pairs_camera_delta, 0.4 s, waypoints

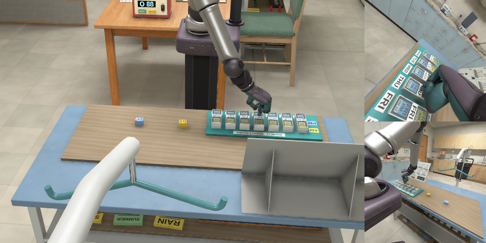R 306 -31 1795, 1 83 55, 99 5 -9, 0, tips 21 44 80, 18 47 124, 6 44 75, -10 40 66, -22 38 60. Base. Camera 1037, 0 -83 -55

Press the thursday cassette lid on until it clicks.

position x=-1 y=+18 z=+10 rotation rx=+0.0 ry=-0.3 rz=+0.4 thumb thumb_x=+0 thumb_y=+0 thumb_z=+0 index index_x=+0 index_y=+1 index_z=+1 middle middle_x=+0 middle_y=+0 middle_z=+1 ring ring_x=+0 ring_y=+0 ring_z=+0 little little_x=+0 little_y=+0 little_z=+0 | base forward=+0 left=+0 turn_left=+0.0
